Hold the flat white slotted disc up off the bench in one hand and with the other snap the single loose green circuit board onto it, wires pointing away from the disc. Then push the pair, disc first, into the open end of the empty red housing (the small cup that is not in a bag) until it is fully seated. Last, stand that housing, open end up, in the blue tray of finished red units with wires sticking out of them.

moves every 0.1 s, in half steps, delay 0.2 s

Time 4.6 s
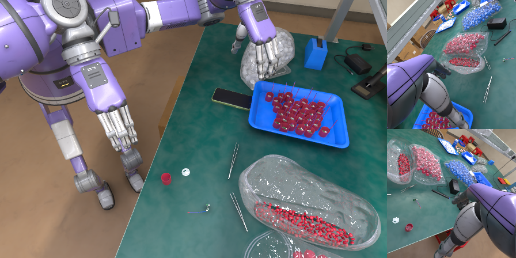C552 R461603333500600500552500415096t515488623i521606624m504606625r487607622e391558305 L535601381500600500448500585096t515512623i521394624m504394625r487393622e512604454

hold
Rm500498500
Ri498500500m500481499r500489501
Ri496500500m500456485r500458494
Ri495500500m502446462r502437467
Rm502460457r503451448
Ri498500500m502483470r502479458
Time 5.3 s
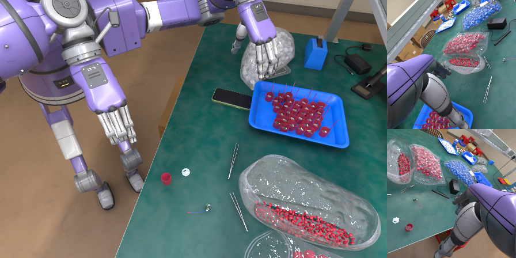C552 R461603333500600500552500415076t515488623i517605624m505552598r489549601e391558305 L535601381500600500448500585096t515512623i521394624m504394625r487393622e512604454

Rr501497480
Rm500499494r500499493
Rm500500495r500500495 L500500500
hold
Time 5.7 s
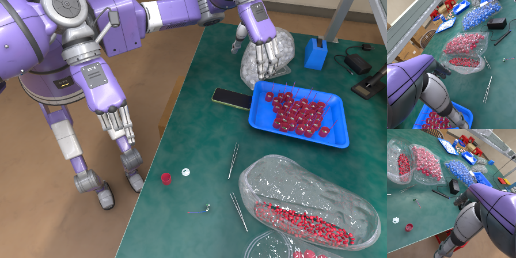C552 R461603333500600500552500415072t515488623i515605624m506543578r490539569e391558305 L535601381500600500448500585096t515512623i521394624m504394625r487393622e512604454

Li501500500r500511501
Li502500500m501500500r500542494
Li502500500m502500500r502563467
Lr503549448
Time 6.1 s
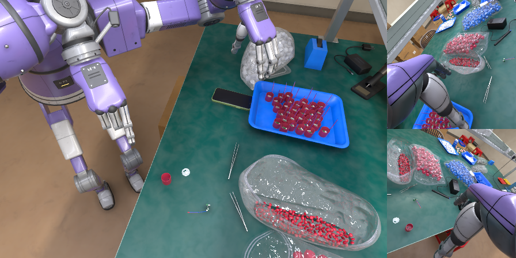C552 R461603333500600500552500415072t515488623i515606624m506543574r490540566e391558305 L535601381500600500448500585096t515512623i522395624m504394625r487411622e512604454

Lr502522457
Lr501502478
Lr500500492
hold
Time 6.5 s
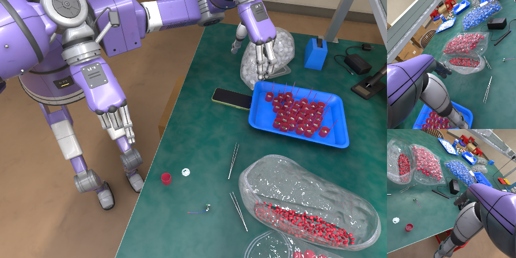C552 R461603333500600500552500415072t515488623i515606624m506543574r490540566e391558305 L535601381500600500448500585096t515512623i523394624m506394625r490460570e512604454

hold
R503506503506502498500
R507512511514504498500
R511520518522506498500
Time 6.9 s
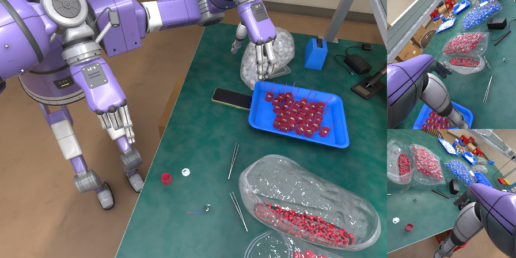C552 R462603334500600501552501415072t515488623i515606624m506543574r490540566e391558305 L535601381500600500448500585096t515512623i523394624m506394625r490460566e512604454

R516528527532508497500e508526490
R520532534543512497500e507534486
R522536542553518496500e510546483
R526536549561522496500e512556482
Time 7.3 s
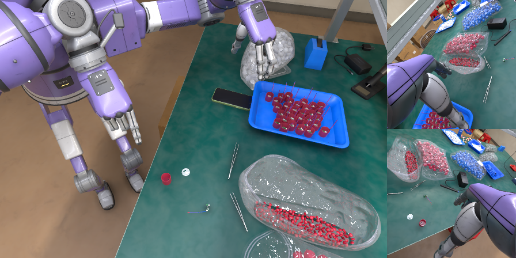C552 R465609341504596528546523414072t515488623i515606624m506543574r490540566e393564303 L535601381500600500448500585096t515512623i523394624m506394625r490460566e512604454

R530534558570526498500e509562481
R534530563579534501500e512574482
R539520562586540506500e510580485
R545514558596546511500e507592486
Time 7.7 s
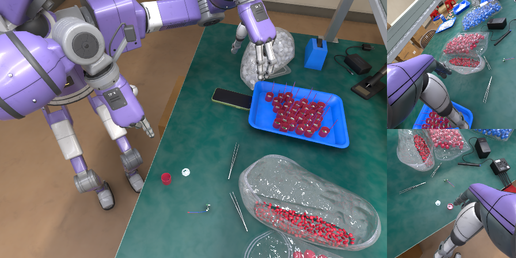C552 R472615354515571569529563428072t515488623i515606624m506543574r490540566e395576299 L535601381500600500448500585096t515512623i523394624m506394625r490460566e512604454

R552500554606554517500e506602490
R555486551612560524500e500596494
R552468546613558528500e495576497
R545448536607554529500e489544497
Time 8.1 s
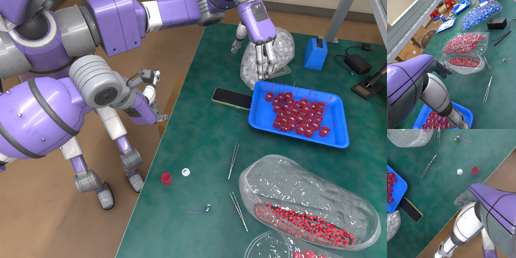C552 R483613365539520590504597477072t515488623i515606624m506543574r490540566e397595297 L535601381500600500448500585096t515512623i523394624m506394625r490460566e512604454

R540438525597548530500e488518495
R536440511589546530500e490504494
R536444496588546534500e488496493
R537454477590550540500e486496493
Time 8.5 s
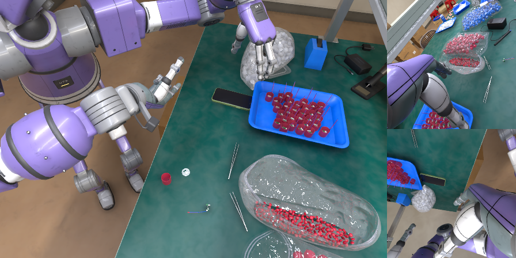C552 R493600370570473566489587547072t515488623i515606624m506543574r490540566e395601297 L535601381500600500448500585096t515512623i523394624m506394625r490460566e512604454

R541470460589552544500e488496495
R545488451589552546500e493496496
R547504450589550546500
R547516460589550546500
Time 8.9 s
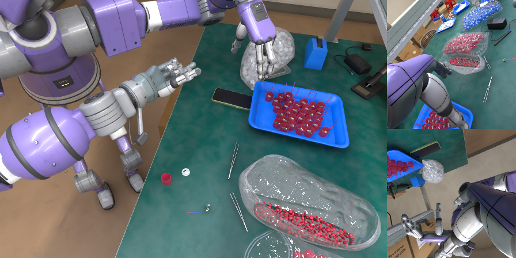C552 R504593359596474509499530595072t515488623i515606624m506543574r490540566e393599296 L535601381500600500448500585096t515512623i523394624m506394625r490460566e512604454

R547522473589548546500
R547532481594548547500e544500525
R545540484595550545500e550500530
R537552484592552543500e548504531
